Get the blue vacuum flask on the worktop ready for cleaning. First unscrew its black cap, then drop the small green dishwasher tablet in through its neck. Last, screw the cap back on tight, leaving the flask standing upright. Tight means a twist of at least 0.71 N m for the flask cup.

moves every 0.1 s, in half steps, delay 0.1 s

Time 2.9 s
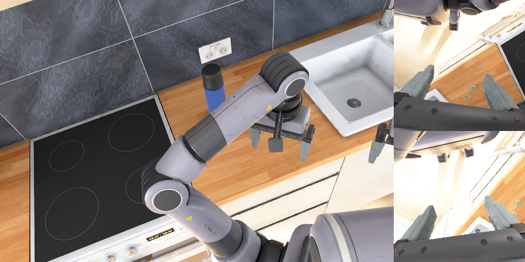C551 R573647333499600500411499546094e617627287 L516647349500600500411500545094e459628323

hold
R499506504499504503500 L495506512503498497500
R497514509494508506500 L487512531508494493500e474522523
R493524519488514510500 L476522556513488488500e458536532
R493534530486520515500 L465530576517484480500
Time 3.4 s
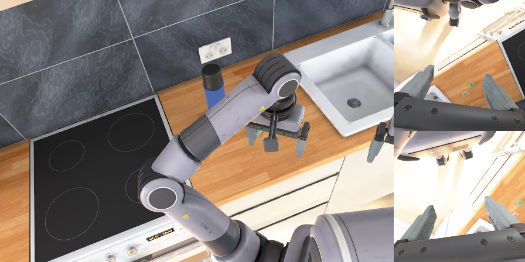C551 R573649334496600497413498550094e617628288 L514649354503600504409501543094e456630326

R491538532485524517500 L460534586520482477500e443548512
R491538532483526518500 L461534588520480477500e444552509
R491540532483526520500 L461534590519480475500e447560517
R490542535486524521500 L460534592519482473500e450566520
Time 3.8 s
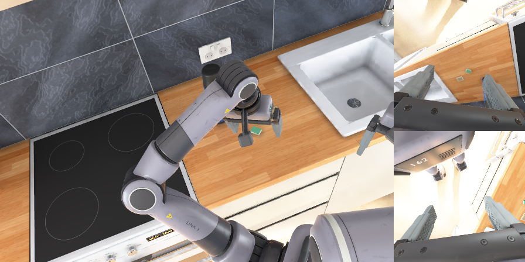C551 R571658342481597487425494566094e620633295 L506656373519596520405512530094e444641330

R490540535488524521500 L460534591519482473500e452572521
R490538535486526521500 L461532590519482473500
R491538537486526521500 L461532590516482472500
R491540538488524523500 L460532591516482470500
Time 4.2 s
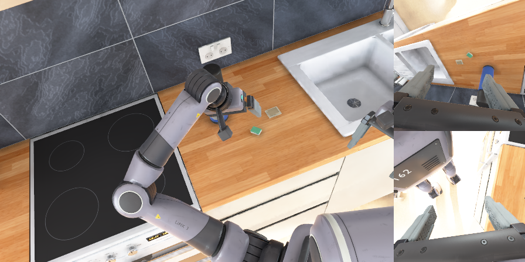C551 R569667349463591482440491580094e625639301 L497664393535587536406529519094e434656335

R489540539490524522500 L460530591516484470500
R489538537491526524500 L459530589516484470500
R489538539491526524500 L457530589514484470500
R492538540491524524500 L458528591513486469500
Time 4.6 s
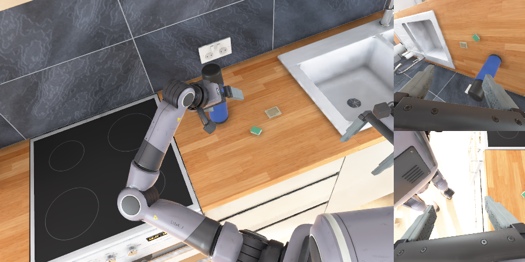C551 R567675358444581484458489590094e631646306 L487671413548572550414549512094e429677341

R492538540493524525500e527534512 L458528591513486469500
R490538541493524525500e526534509 L457530589512488467500
R492536540495524525500 L456528587511488467500
R492538542496526527500 L458528587511488467500
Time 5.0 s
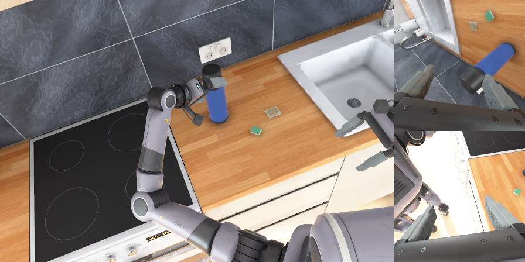C551 R565684367427568492478488597094e637654308 L478678433559553560428569510094e431696348

R492536542498526526500 L463524575510490472500e507518508
R492536542500524525500 L469520562507494477500e504502505
R492534540500524525500 L473512548505496482500e507500510
R494534542500526527500 L482506535504496486500
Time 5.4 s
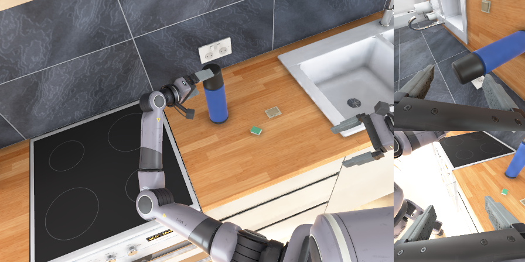C551 R563694378414550508502488599094e644667311 L470684450565536567444582511094e433701351

R494534542502526527500 L492504519485488473500
R494534542502524527500 L496504508454476447500
R494534542502524527500 L498502501435468433500
R497534543502524527500 L500500500431466428500
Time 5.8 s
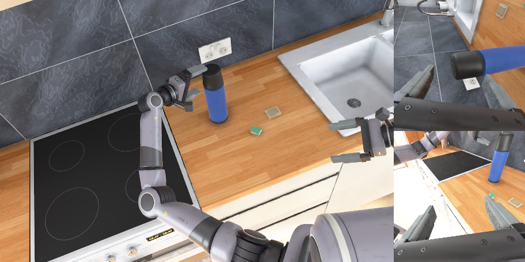C551 R562700386409534523521489597094e648676312 L468685453566532568469594485094e434701352

R497534543502524527500 L502500499428466426500
R497534543502526525500 L500500500428466426500
R496534541502524525500 L498498501431466428500
R498532539503524524500 L500500500431466428500
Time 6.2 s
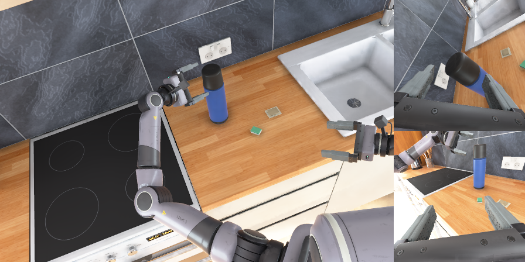C551 R561708396410516541540493591094e649692313 L468685453565533568530572437094e432697350

R500526534502520520500 L500500500431466428500
R501518523500514515500 L500500500431466428500
R500510513501508508500 L500500500447476446500
L500500500478490476500
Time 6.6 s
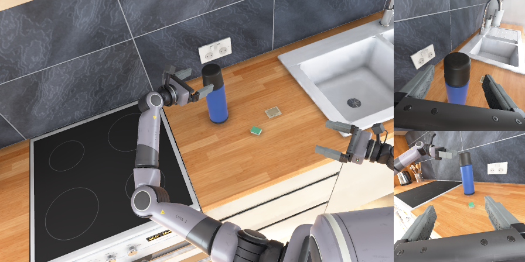C551 R561714402415504552552499585094e646706313 L468685453565533568570508429094e431694348

hold
hold
R500502500 L501498502500500500500
R501504504501502502500 L506504511
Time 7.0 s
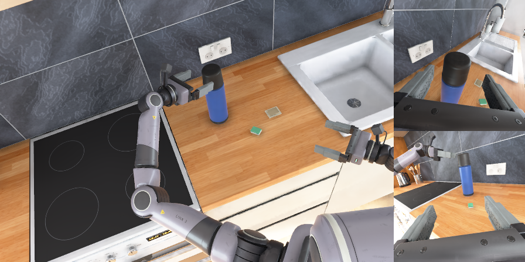C551 R561714402415503553553499585094e646708313 L468685453566532568572500431094e431694348

R500506506499504504500 L514510523
R500506506499504504500 L524514536
R500504506501504504500 L533518544
L539518544
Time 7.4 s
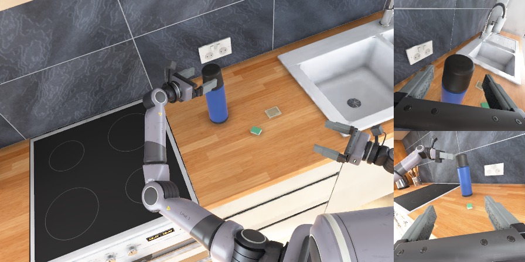C551 R561715403417501555555500583094e645710313 L472687459566532568572499430094e436700355

L540516540503500501500
L533514531
L525512526
L517508520
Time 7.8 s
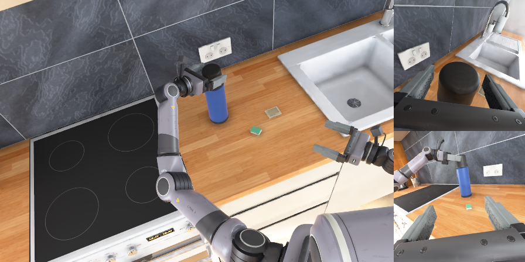C551 R561715404417500556556500583094e645711313 L480691467566532568572500430094e445704364

L513506515
hold
hold
hold
